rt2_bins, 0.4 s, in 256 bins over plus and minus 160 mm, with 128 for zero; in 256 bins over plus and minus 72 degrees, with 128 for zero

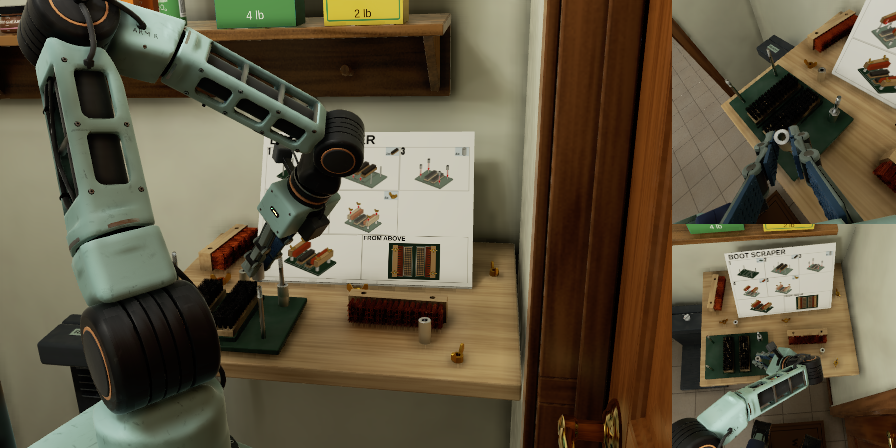R 413 179 972, 11 64 -76, 99 -17 0, 17. Base. Camera -380 -496 1414, 78 52 -35, 54 -84 -5

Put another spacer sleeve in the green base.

0 127 128 117 128 128 128 239 128 128 128
